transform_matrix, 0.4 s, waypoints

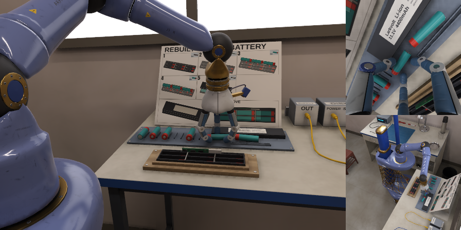R 510 -259 19, 16 2 -99, -98 -13 -16, 38, tips 0 -27 147, 23 13 147, -23 14 146. Base. Camera -195 -334 315, 91 27 -31, 26 -96 -5
matrix: 0.126 -0.978 0.164 0.510 -0.992 -0.125 0.019 -0.259 0.002 -0.165 -0.986 0.019; gripper: 0.038; thumb: 0.000 -0.027 0.147; index: 0.023 0.013 0.147; middle: -0.023 0.014 0.146
base: 0.000 0.000 0.000

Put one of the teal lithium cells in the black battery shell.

matrix: 0.126 -0.978 0.165 0.510 -0.992 -0.125 0.018 -0.260 0.003 -0.166 -0.986 0.016; gripper: 0.032; thumb: 0.000 -0.023 0.147; index: 0.020 0.011 0.147; middle: -0.021 0.012 0.147
